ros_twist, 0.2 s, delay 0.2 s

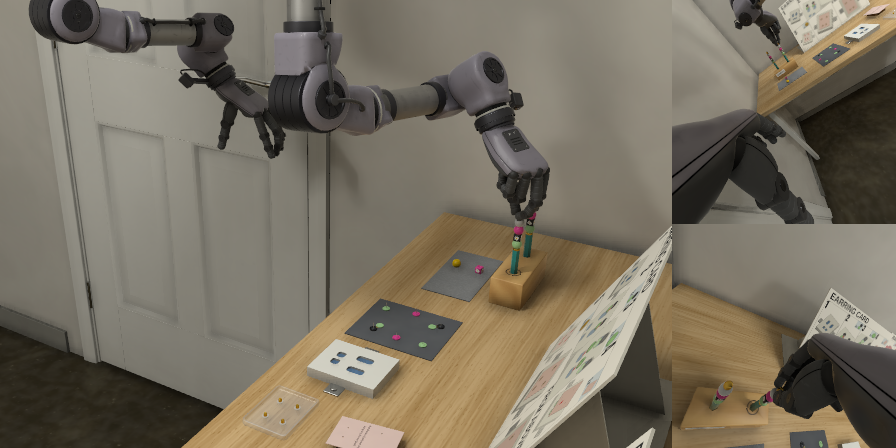R 299 -434 165, 1 1 -100, -8 -100 -1, 2, tips 15 38 124, 21 56 125, 5 54 125, -12 41 58, -27 39 52. L 160 156 136, 0 0 -100, -50 86 0, 96, tips 15 12 123, 26 -105 124, 5 -106 125, -16 -106 122, -40 -102 103. Base. Camera -699 -1166 699, 58 70 -42, 77 -64 1

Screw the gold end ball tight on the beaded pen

right_twist: {linear: {x: -0.004, y: 0.006, z: -0.002}, angular: {x: 0.02, y: 0.04, z: 1.97}}
right_gripper: {position: 0.004}
right_thumb: {thumb_x: -0.003, thumb_y: -0.021, thumb_z: 0.005}
right_index: {index_x: 0.000, index_y: 0.010, index_z: 0.005}
right_middle: {middle_x: 0.000, middle_y: 0.010, middle_z: 0.005}
right_ring: {ring_x: 0.000, ring_y: -0.009, ring_z: 0.004}
right_little: {little_x: 0.000, little_y: -0.009, little_z: 0.000}
left_twist: {linear: {x: 0.000, y: 0.000, z: 0.000}, angular: {x: 0.00, y: 0.00, z: 0.00}}
left_gripper: {position: 0.096}
left_thumb: {thumb_x: 0.000, thumb_y: 0.000, thumb_z: 0.000}
left_index: {index_x: 0.000, index_y: 0.000, index_z: 0.000}
left_middle: {middle_x: 0.000, middle_y: 0.000, middle_z: 0.000}
left_ring: {ring_x: 0.000, ring_y: 0.000, ring_z: 0.000}
left_little: {little_x: 0.000, little_y: 0.000, little_z: 0.000}
cmd_vel: {linear: {x: 0.000, y: 0.000}, angular: {z: 0.00}}
